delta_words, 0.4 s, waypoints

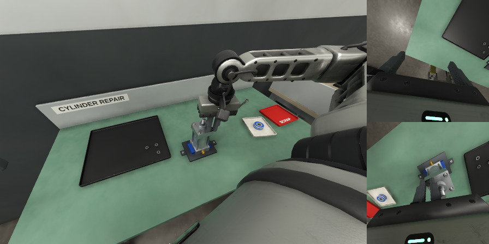R 101 319 292, 0 100 0, -100 0 -10, 12. L -409 224 77, 0 100 0, 84 0 54, 110. Base. Head -33 45. Camera 477, 0 71 71, 100 0 0

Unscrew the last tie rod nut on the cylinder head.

R right 2 away 1 ccw 29 close 12 L right 0 E501500
